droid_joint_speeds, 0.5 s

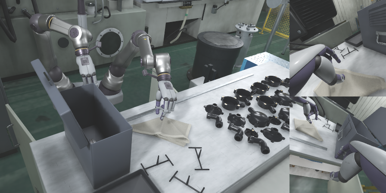R joints -47 18 95 -42 56 62, 469 0 145, -2 11 -99, 100 3 -2, 25, tips 17 18 137, 25 84 138, 5 36 99, -11 31 88. L joints -7 29 71 -25 32 23, 692 273 105, 24 -20 -95, -97 -12 -22, 19, tips 17 -22 137, 25 -80 138, 6 -36 98, -11 -31 88. Camera 1432 -78 764, -77 28 -57, 29 95 8

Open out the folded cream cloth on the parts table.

[0.02, 0.58, -0.59, 0.06, -0.15, 0.07, 0.76, 0.000, 0.000, 0.000, 0.000, 0.000, 0.000, 0.000, 0.000, 0.000, 0.000, 0.000, 0.000, 0.08, 0.21, -0.38, 0.22, 0.04, -1.25, 0.81, 0.000, 0.000, 0.000, 0.000, 0.000, 0.000, 0.000, 0.000, 0.000, 0.000, 0.000, 0.000]
